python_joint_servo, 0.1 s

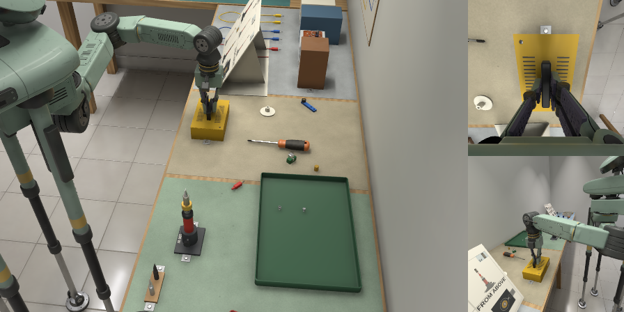R joints -35 100 80 111 77 96 69, 645 -168 79, 0 0 -100, -55 83 0, 14. Torso joints 611. Base. Camera -290 -1069 1038, 56 48 -67, 65 -76 0
arm.servo_j([-0.610, 1.749, 1.389, 1.938, 1.337, 1.675, 1.201])
arm.gripper.move(0.014)
torso.move(0.611)
base.move(0.000, 0.000, 0.000)

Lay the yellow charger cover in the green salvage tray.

arm.servo_j([-0.604, 1.778, 1.352, 1.919, 1.299, 1.702, 1.202])
arm.gripper.move(0.000)
